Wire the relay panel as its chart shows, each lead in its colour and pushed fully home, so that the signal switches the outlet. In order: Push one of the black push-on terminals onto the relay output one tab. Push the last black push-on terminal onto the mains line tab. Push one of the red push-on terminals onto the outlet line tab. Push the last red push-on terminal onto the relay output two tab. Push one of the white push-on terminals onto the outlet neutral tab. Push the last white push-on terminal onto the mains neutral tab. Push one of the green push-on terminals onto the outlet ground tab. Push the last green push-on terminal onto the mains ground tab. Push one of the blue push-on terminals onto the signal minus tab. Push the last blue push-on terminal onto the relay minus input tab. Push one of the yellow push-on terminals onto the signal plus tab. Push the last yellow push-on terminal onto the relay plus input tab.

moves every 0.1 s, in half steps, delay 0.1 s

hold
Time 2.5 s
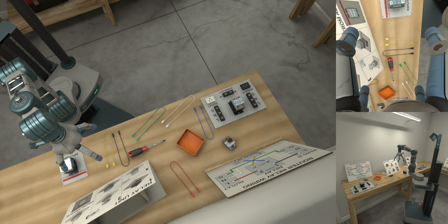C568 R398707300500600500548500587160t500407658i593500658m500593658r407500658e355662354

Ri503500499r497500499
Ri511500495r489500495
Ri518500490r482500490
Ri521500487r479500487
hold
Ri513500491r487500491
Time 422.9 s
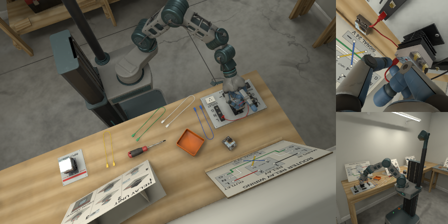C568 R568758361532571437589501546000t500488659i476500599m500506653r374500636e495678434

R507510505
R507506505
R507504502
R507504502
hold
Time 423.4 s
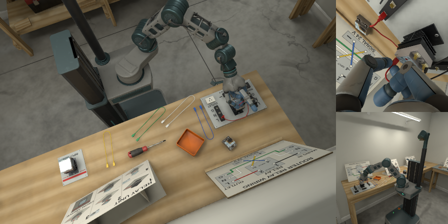C568 R568757361532571437589501546000t500488659i476500599m500507653r374500636e494678433

hold
R504504505
R502502506
hold
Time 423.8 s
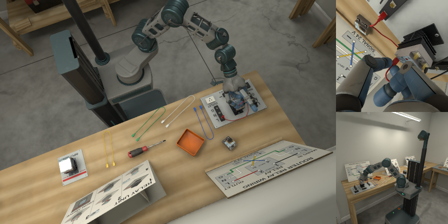C568 R568757361532571438589501546000t500488658i476500599m500507654r374500636e494677433

hold
hold
Rt500509495m500494500
Rt500513492m500494499
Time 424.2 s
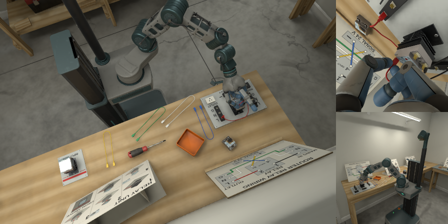C568 R568757361532572438589501546000t500489658i476500599m500507654r374500636e494677434

Rt500518489m500494499
Rt500522485m500492498
Rt500524484m500491497
Rt500523484m500488494
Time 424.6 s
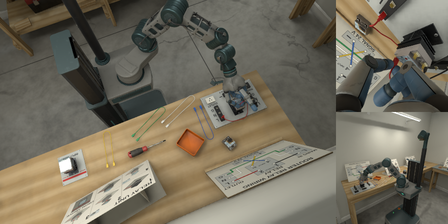C568 R568757361532571438589501546000t500494655i476500599m500512659r374500636e494677434

hold
hold
hold
hold
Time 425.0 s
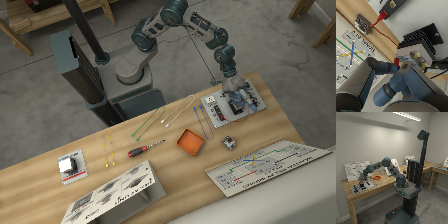C568 R568757361532571438589500546000t500501651i476500599m500514660r374500636e494677433

hold
hold
Rt500482507m500499500
Rt500484506m500499500
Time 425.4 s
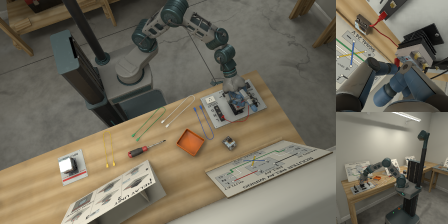C568 R568757361532571438589500546000t500502650i476500599m500514660r374500636e494677433

Rt500483506
Rt500481506m500501500
Rt500485504
Rt500495502
